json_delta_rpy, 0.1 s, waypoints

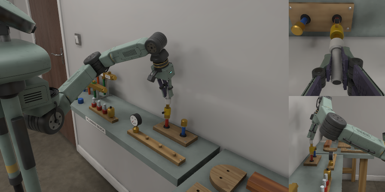R 691 -243 198, 37 -2 -93, 6 100 0, 14. Camera -35 -783 542, 67 64 -37, 69 -72 1

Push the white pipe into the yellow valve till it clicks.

{"arm": {"position": {"x": 2.7, "y": 0.1, "z": -32.3}, "rotation": {"roll": 0.0, "pitch": 0.1, "yaw": -0.1}, "grip": 0.00}}
